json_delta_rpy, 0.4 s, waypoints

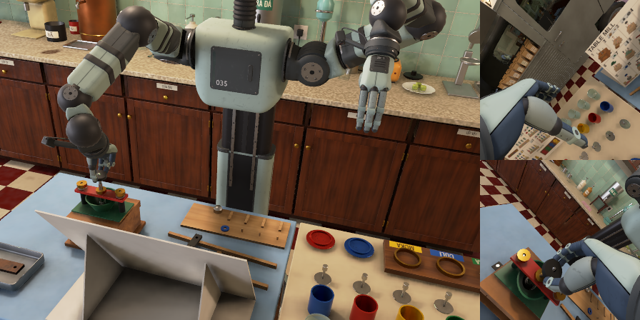R 466 -248 200, 0 -14 -99, -100 -8 1, 30, tips 13 18 104, 20 60 105, 6 61 105, -8 36 47. L 438 344 445, 0 0 -100, -100 0 0, 81, tips 13 10 103, 18 -89 104, 3 -89 105, -11 -90 102. Base. Camera 1241 282 776, -84 -19 -51, -25 97 6

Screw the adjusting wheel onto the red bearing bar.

{"right": {"position": {"x": -0.4, "y": -2.6, "z": -3.9}, "rotation": {"roll": 7.8, "pitch": 0.4, "yaw": 0.1}, "grip": 0.20, "thumb": {"thumb_x": 0.8, "thumb_y": 14.0, "thumb_z": -3.1}, "index": {"index_x": -1.1, "index_y": -8.5, "index_z": -1.8}, "middle": {"middle_x": -0.3, "middle_y": -7.4, "middle_z": -2.1}, "ring": {"ring_x": 0.0, "ring_y": -0.9, "ring_z": -0.2}}, "left": {"position": {"x": -0.2, "y": -0.2, "z": 0.1}, "rotation": {"roll": 0.1, "pitch": -0.1, "yaw": 0.0}}, "base": {"forward": -0.6, "left": -0.5, "turn_left": 0.0}}
